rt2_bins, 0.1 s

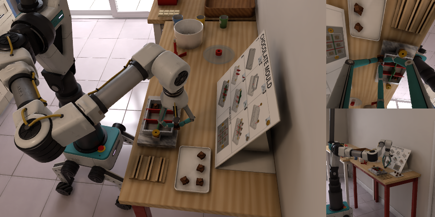R 580 -198 81, -6 20 -98, -97 21 10, 19, tips 0 -17 199, 15 9 199, -12 7 198. Base. Camera 764 -806 847, -24 64 -74, 96 26 -8

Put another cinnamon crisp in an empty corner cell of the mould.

0 119 145 130 128 128 124 230 128 128 128 128 128 128 128 128 128 128 128 128
